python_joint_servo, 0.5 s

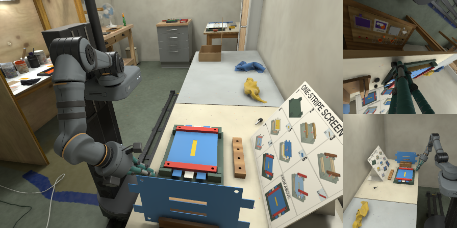R joints 59 18 60 91 18 70 -5, 362 -392 25, 42 47 -78, -84 52 -15, 4. Torso joints 771. Base. Camera 583 -860 572, -22 83 -52, 97 22 -7
arm.servo_j([1.023, 0.313, 1.049, 1.594, 0.315, 1.217, -0.094])
arm.gripper.move(0.004)
torso.move(0.771)
base.move(0.000, 0.000, 0.000)

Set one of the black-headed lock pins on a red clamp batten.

arm.servo_j([0.956, 0.286, 0.916, 1.644, 0.193, 1.097, -0.073])
arm.gripper.move(0.033)
